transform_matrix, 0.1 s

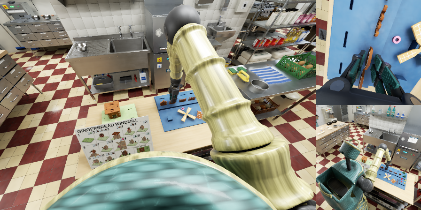R 809 -199 925, 0 0 -100, -99 -15 0, 26. Base. Head -5 50. Camera 127 -7 1674, 64 -5 -77, -8 -100 0
matrix: 0.154 -0.988 -0.001 0.809 -0.988 -0.154 -0.003 -0.199 0.002 0.001 -1.000 0.925; gripper: 0.026
base: 0.000 0.000 0.000
head: -0.079 0.874

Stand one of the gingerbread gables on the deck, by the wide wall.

matrix: 0.154 -0.988 0.002 0.808 -0.988 -0.154 -0.003 -0.199 0.003 -0.002 -1.000 0.917
